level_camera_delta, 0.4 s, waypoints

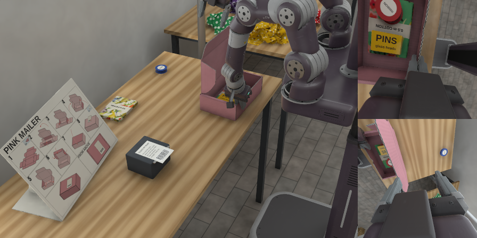R 96 733 1643, -20 97 12, -82 -24 51, 90. L 203 1027 1453, 22 91 34, 84 0 -55, 7. Base. Camera 1076, -3 60 80, 100 5 0

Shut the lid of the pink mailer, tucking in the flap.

R502504500500501500500 L501501500500500500493
